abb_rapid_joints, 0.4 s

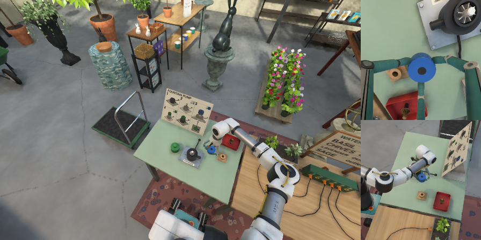R joints 85 20 -96 77 -93 81 -162, 546 14 102, 1 1 -100, 77 64 1, 50, tips 0 -29 197, 27 17 199, -29 17 199. Torso joints 452. Base. Camera 28 25 1106, 54 25 -80, 43 -90 0
MoveAbsJ [85.2,19.6,-95.9,77.0,-93.1,81.3,-161.9], vmax, fine, tool0;
g_MoveTo 49.8;
Set_thumb [0.0,-29.0,197.4];
Set_index [27.1,16.5,199.1];
Set_middle [-28.6,17.0,199.2];
Set_torso [452.0];
Set_base [0.0,0.0,0.0];

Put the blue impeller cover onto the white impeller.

MoveAbsJ [87.5,11.9,-94.4,78.3,-91.3,84.7,-163.4], vmax, fine, tool0;
g_MoveTo 35.2;
Set_thumb [0.0,10.4,182.4];
Set_index [-26.8,-16.0,169.7];
Set_middle [26.5,-15.5,170.6];
Set_base [0.0,0.1,0.0];
